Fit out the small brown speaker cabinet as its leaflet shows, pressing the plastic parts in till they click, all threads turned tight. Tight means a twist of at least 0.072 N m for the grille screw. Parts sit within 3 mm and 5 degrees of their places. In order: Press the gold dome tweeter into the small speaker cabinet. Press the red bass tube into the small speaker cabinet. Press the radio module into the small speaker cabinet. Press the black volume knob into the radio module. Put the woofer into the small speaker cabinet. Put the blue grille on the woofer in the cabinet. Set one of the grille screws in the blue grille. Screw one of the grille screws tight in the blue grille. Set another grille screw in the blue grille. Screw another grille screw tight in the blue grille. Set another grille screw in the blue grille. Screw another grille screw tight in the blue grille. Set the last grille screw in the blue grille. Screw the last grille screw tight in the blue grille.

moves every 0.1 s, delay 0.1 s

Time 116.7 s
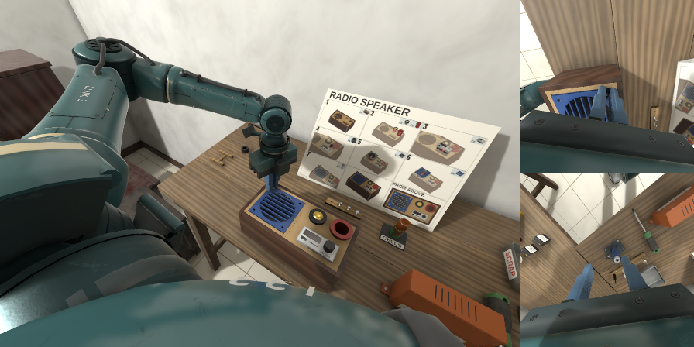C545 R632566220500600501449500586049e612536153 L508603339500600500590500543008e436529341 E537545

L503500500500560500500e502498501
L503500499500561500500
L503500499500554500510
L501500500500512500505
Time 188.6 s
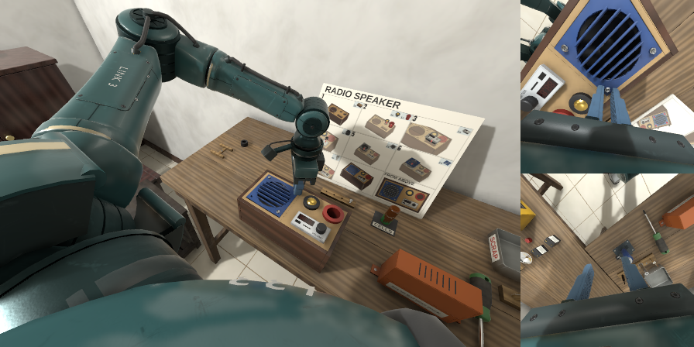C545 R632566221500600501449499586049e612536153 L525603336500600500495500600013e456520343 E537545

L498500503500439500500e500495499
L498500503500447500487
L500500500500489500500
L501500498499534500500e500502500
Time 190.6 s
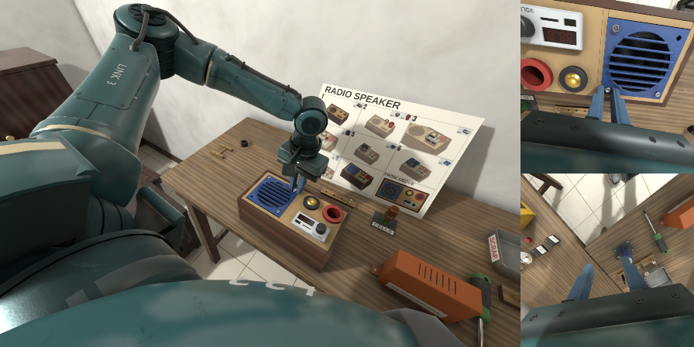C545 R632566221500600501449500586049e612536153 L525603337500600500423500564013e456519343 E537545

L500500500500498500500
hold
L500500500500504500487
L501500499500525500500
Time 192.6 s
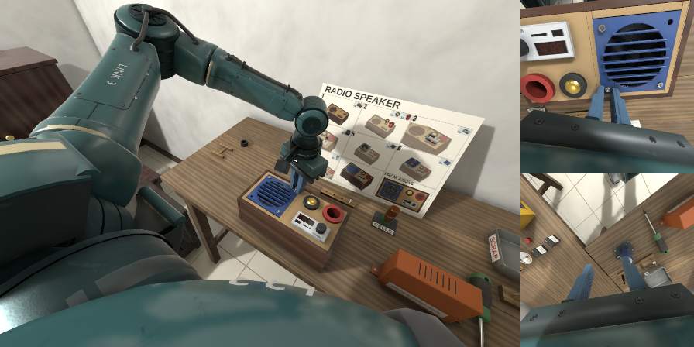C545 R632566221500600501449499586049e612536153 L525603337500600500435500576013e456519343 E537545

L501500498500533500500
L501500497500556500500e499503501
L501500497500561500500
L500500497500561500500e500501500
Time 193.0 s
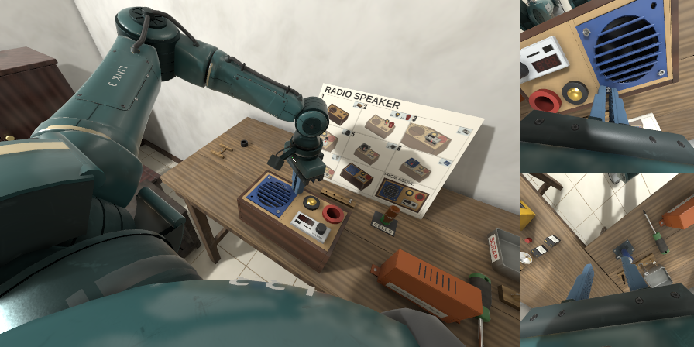C545 R632566221500600501449499586049e612536153 L525603336500600500475500597008e456520343 E537545

L499500497500561500500
L498500497500561500500
L498500498500552500510e497504501
L499500500500511500505
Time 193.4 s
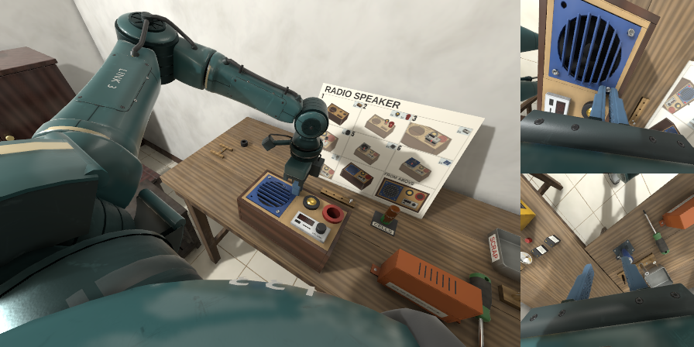C545 R632566221500600501449499586049e611536153 L525603335500600500559500581009e455521343 E537545

L501500502500467500500e503496499
L502500502500444500500
L502499503500439500500
L500500503499439500500e502496499
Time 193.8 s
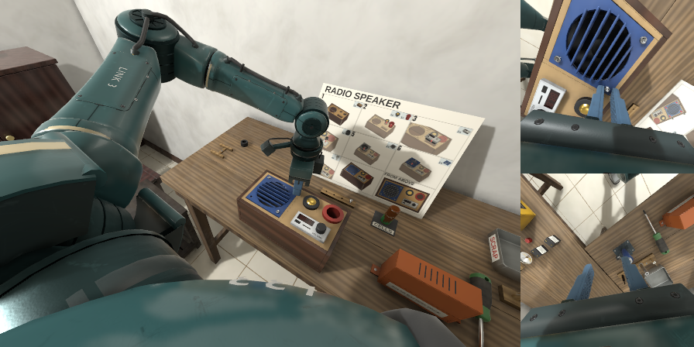C545 R632566221500600501449499586049e612536153 L525603336500600501518499598013e456521343 E537545

L499500503499439500500
L499500502500439500500
L498500501500448500487e500496499
L499500500500488500500
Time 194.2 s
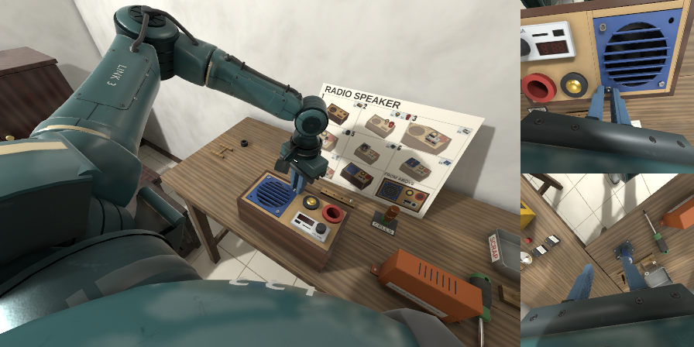C545 R632566221500600501449499586049e612536153 L525603337500600500435500576013e456520343 E537545

L501500498500533500500
L502500497500556500500e501504501
L501500497500561500500
L500500497500561500500e501501500
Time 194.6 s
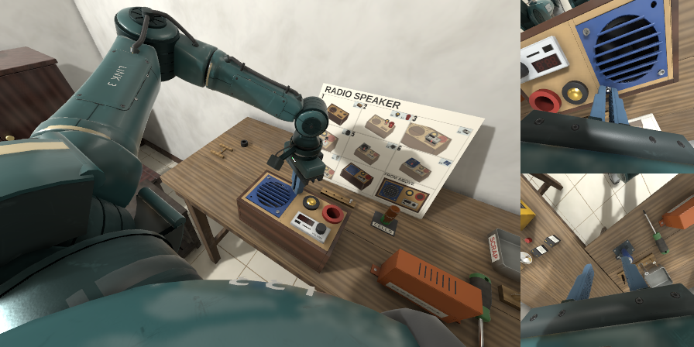C545 R632566221500600501449499586049e612536153 L525603336500600500475500597008e456520343 E537545

L500500497500561500500
L499500498500560500500
L499500499500552500510e497504501
L500500501500512500505
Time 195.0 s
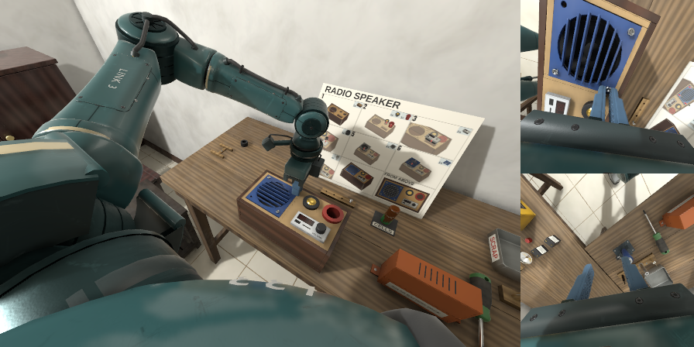C545 R632566221500600501449499586049e612536153 L525603335500600500559500581008e456522343 E537545

L501500503500467500500e502496499
L501500503500444500500
L501499503500439500500
L500500503500439500500e502495499
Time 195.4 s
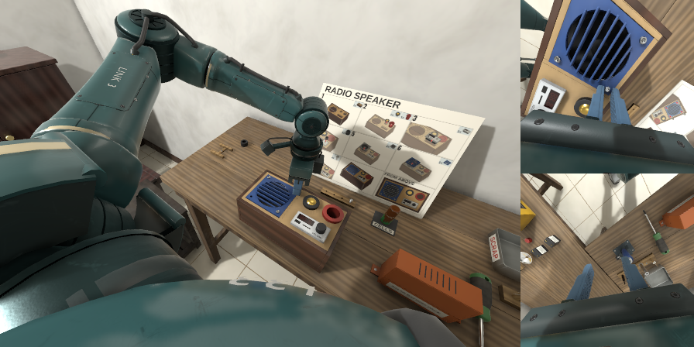C545 R632566221500600501449500586049e612536153 L525603336500600500518500598013e456521343 E537545

L499500502500439500500
L499500502500439500500
L498500502500443500500e501496499
L499500502500463500500
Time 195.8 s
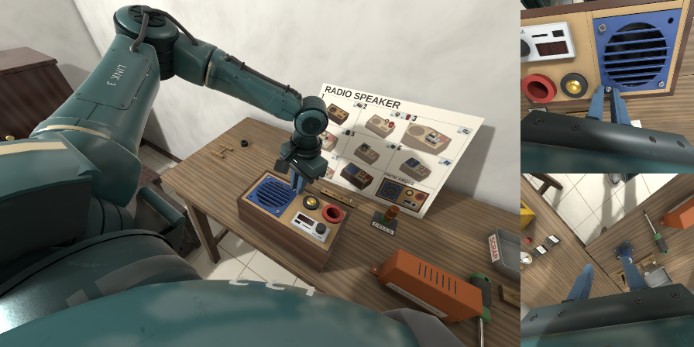C545 R632566221500600501449499586049e612536153 L525603337500600500435500576013e456519343 E537545

L500500500500486500500
hold
hold
L500500499500525500487
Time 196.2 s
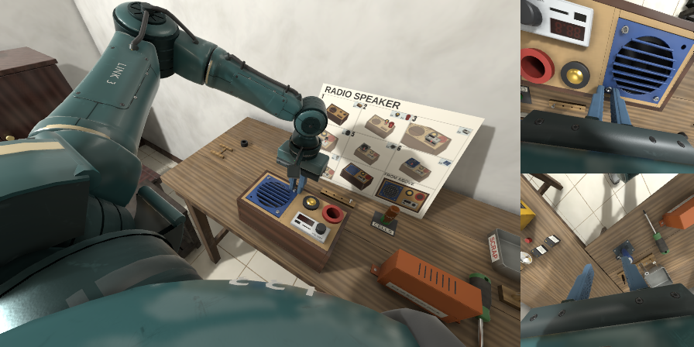C545 R632566221500600501449500586049e612536153 L525603337500600500420500560013e456519343 E537545

L501500498500550500500e499504501
L501500497500560500500
L501500497500561500500e500504501
L500500497500560500500
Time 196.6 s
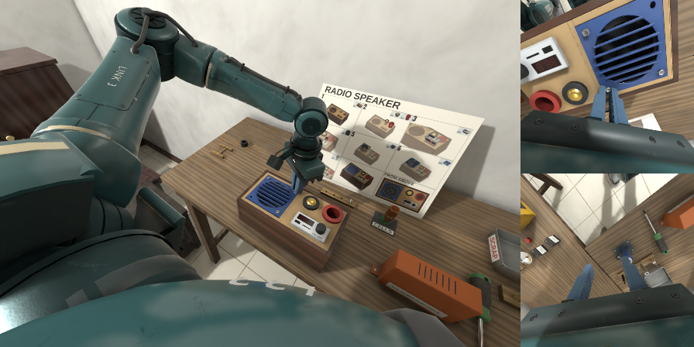C545 R632566221500600501449499586049e612536153 L525603336500600500476500597008e456520343 E537545

L500500497500561500500e500501500
L499500498500561500500
L499499498500552500510
L500499500500511500505
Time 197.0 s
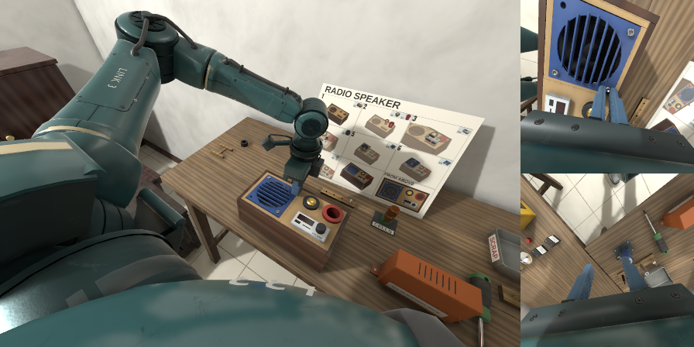C545 R632566221500600501449499586049e612536153 L525603335500600500559500580008e455521343 E537545

L501499502500466500500e503496499
L501500503500444500500
L501500503500440500500
L500501503500439500500e502495499
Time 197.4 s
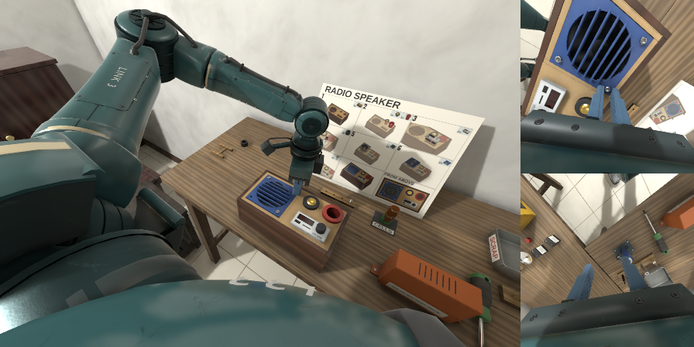C545 R632566221500600501449499586049e612536153 L525603336500600500518500598013e456521343 E537545

L499500503500439500500
L499500502500439500500
L498500502499447500487e500496499
L499500500500489500500
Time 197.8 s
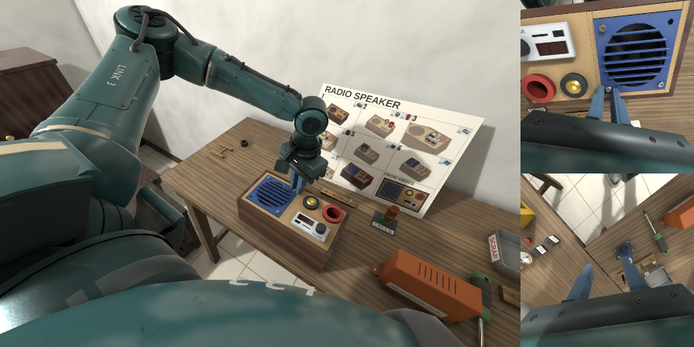C545 R632566221500600501449499586049e612536153 L525603337500600500435500576012e456520343 E537545

L502499499500534500500
L502499498500556500500e500504501
L501499497500560500500
L501499497500561500500e499503501
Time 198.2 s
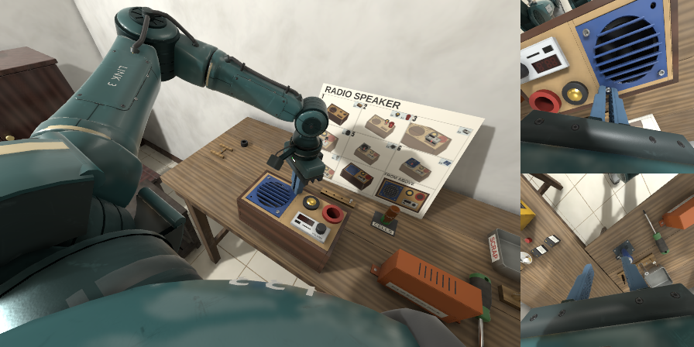C545 R632566221500600501449500586049e612536153 L525603336500600500475500597008e456520343 E537545

L500499497500561500500
L499499498500561500500e499501500
L499499498500553500510
L500499500500511500505
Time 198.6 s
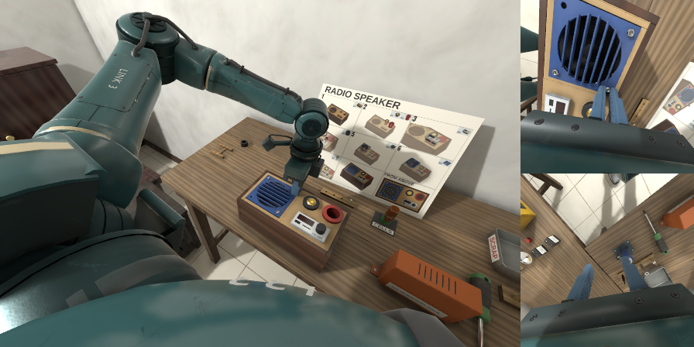C545 R632566221500600501449500586049e612536153 L525603335499600500559500581008e456521343 E537545

L502499502500467499500e500499500
L501500503500444500500
L500500503500440500500e502496499
L500501502500439500500
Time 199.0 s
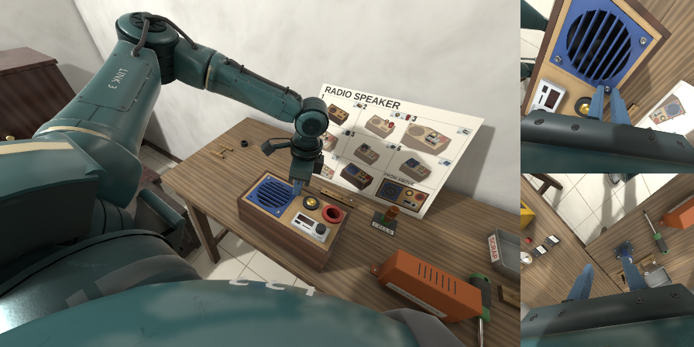C545 R632566221500600501449499586049e612536153 L525603336500600500518500598013e456521343 E537545

L499500502500439500500e502493498
L499500502500439500500
L499500502500447500488
L500500500499488500500
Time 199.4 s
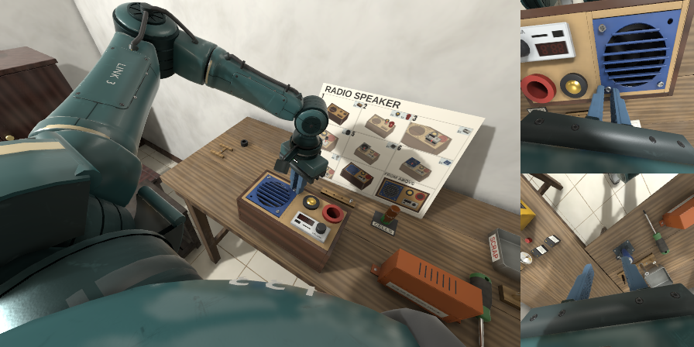C545 R632566221500600501449500586049e612536153 L525603337500600501435499576013e456519343 E537545

L501500498499534500500e499502501
L501500497500556500500
L501500497500561500500e499503501
L500500497500561500500
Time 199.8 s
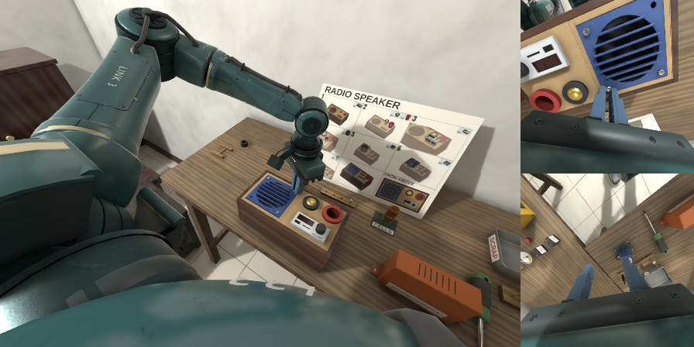C545 R632566221500600501449499586049e612536153 L525603336500600500475500597008e456520343 E537545

L499500497500561500500e500501500
L499500498500561500500
L498500498500553500510
L500500501500511500505
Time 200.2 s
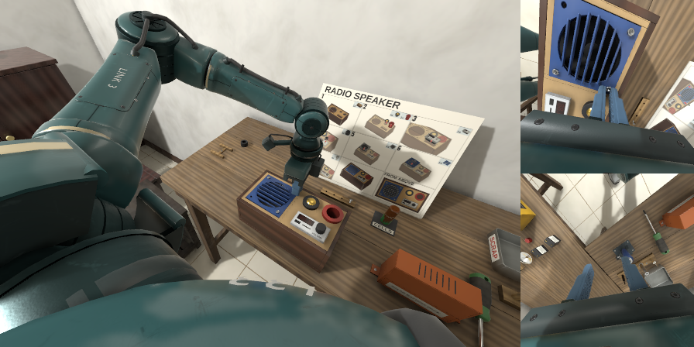C545 R632566221500600501449499586049e612536153 L525603335500600500560500580008e456521343 E537545

L501500503500466500500e502496499
L501500502500444500500
L501500502500440500500
L500500503500439500500e502495499
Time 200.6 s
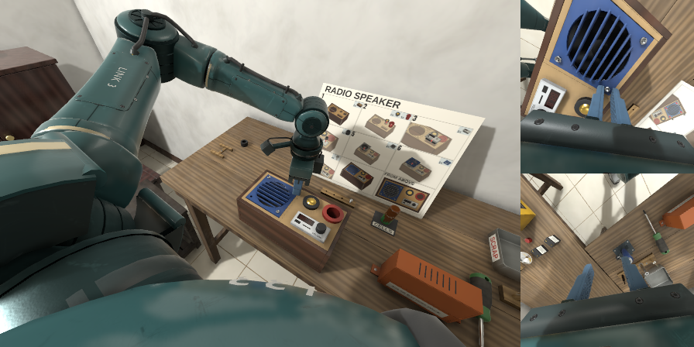C545 R632566221500600501449499586049e612536153 L525603336500600500518500598013e456521343 E537545

L499500503500439500500
L499500502500439500500
L498500502500443500500e500496499
L499500501500463500500
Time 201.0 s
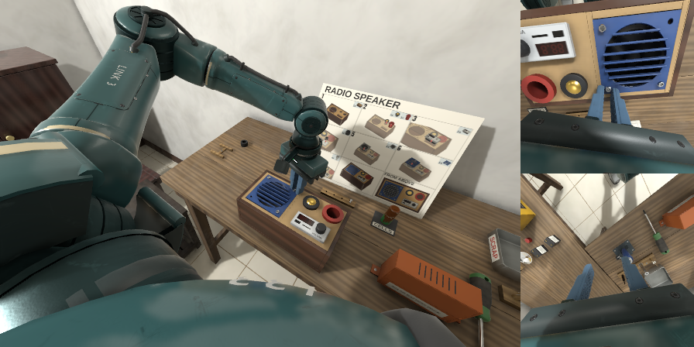C545 R632566221500600501449499586049e612536153 L525603337500600500435500576013e456520343 E537545

hold
hold
L500500500500500500500
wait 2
L500500499500525500487
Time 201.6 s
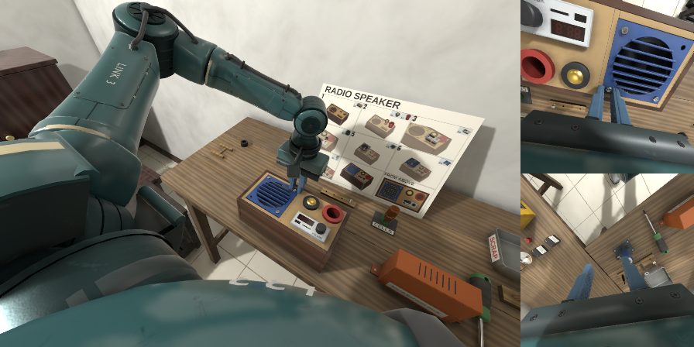C545 R632566221500600501449499586049e612536153 L525603337500600500420500560013e456519343 E537545

L501500499500550500500e499504501
L501500498500560500500
L501500497500561500500e501501500
L500500497500560500500
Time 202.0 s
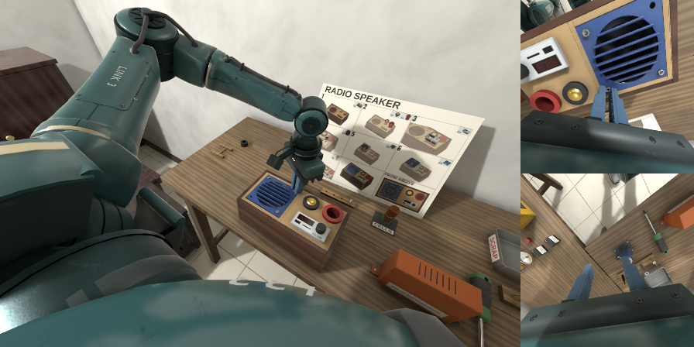C545 R632566221500600501449499586049e612536153 L525603336500600500476500597008e456520343 E537545

L500500497500561500500
L499500498500561500500e498504501
L499500498500553500510
L500500500500511500505
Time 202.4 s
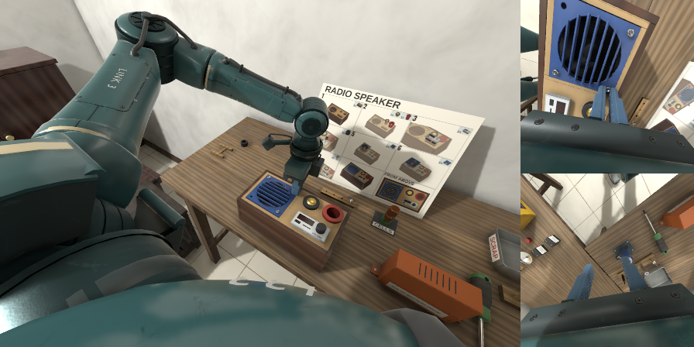C545 R632566221500600501449499586049e612536153 L525603335500600500560500580008e455521343 E537545

L501500502500466500500e503496499
L501500502500444500500
L501500503500439500500
L500501503500439500500e502496499
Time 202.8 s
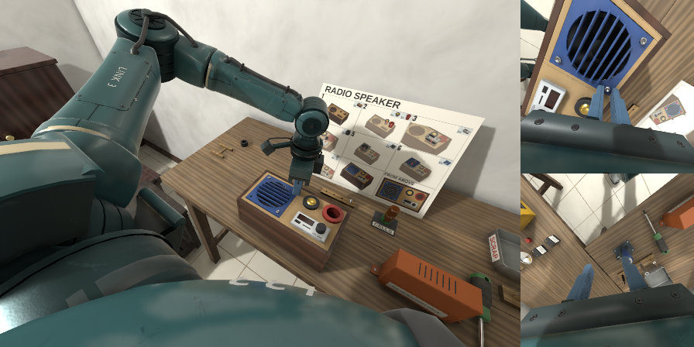C545 R632566221500600501449499586049e612536153 L525603336500600500517500598013e456521343 E537545

L499500503500439500500
L499499502500439500500
L498500501500448500487e500496499
L499500500500489500500
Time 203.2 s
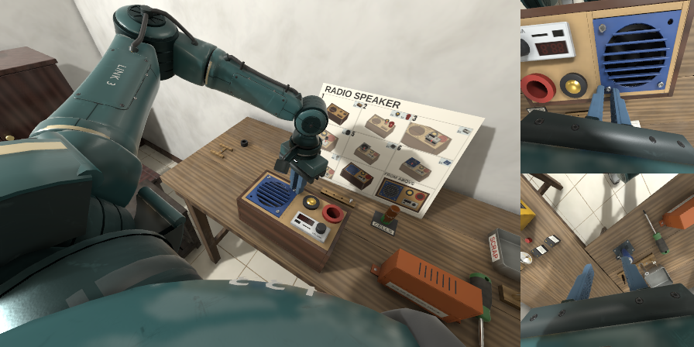C545 R632566221500600501449499586049e612536153 L525603337500600500435500576012e456519343 E537545

L501500499500534500500
L501500498500556500500e500504501
L501500497500561500500
L500500497500561500500e499504501
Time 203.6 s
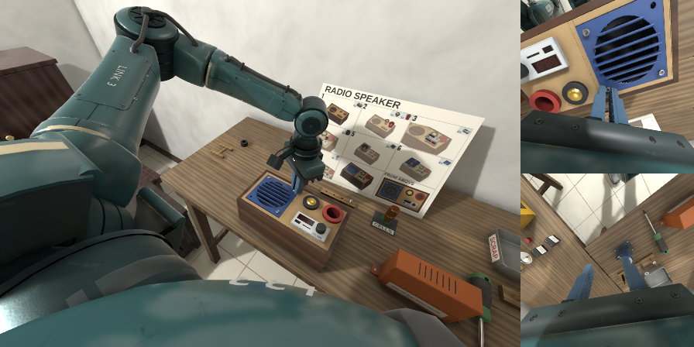C545 R632566221500600501449499586049e612536153 L525603336500600500476500597008e456520343 E537545

L500500497500561500500
L499500498500561500500e500501500
L499500498500553500510
L500500500500511500505
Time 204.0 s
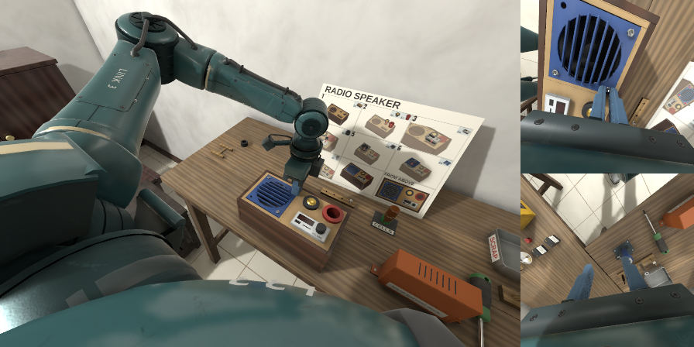C545 R632566221500600501449500586049e612536153 L525603335500600500560500580008e455521343 E537545

L501500503500466500500
L501500503500444500500e503495499
L501500503500439500500
L500500503500439500500
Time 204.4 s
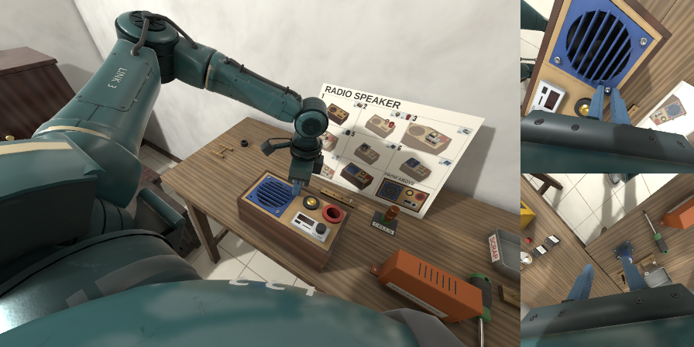C545 R632566221500600501449499586049e612536153 L525603336500600500518500598013e456521343 E537545

L499500502500439500500e501496499
L499500502500439500500
L499500502500448500487
L499500500500488500500e499499500
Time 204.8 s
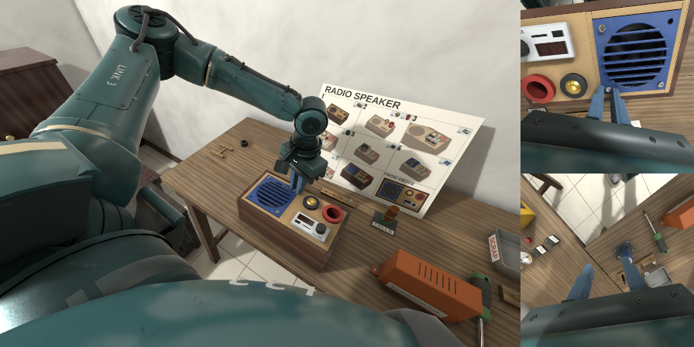C545 R632566221500600501449499586049e612536153 L525603337500600500435500576011e456519343 E537545

L501500498500533500500
L501500497500556500500e502501500
L501500497500561500500
L500500497500561500500
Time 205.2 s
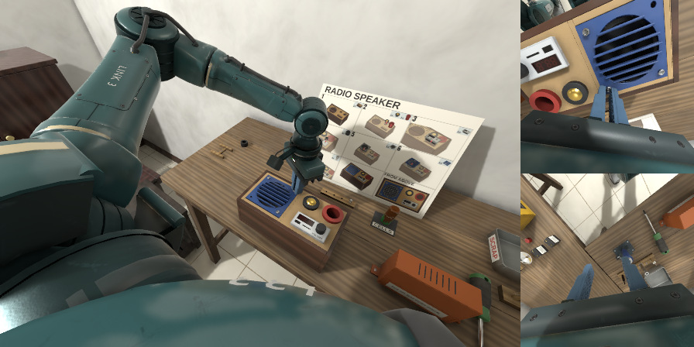C545 R632566221500600501449500586049e612536153 L525603336500600500476500597008e456520343 E537545

L499500497500561500500e498505501
L498500498500560500500
L498500499500552500510e499501500
L499500501500512500505
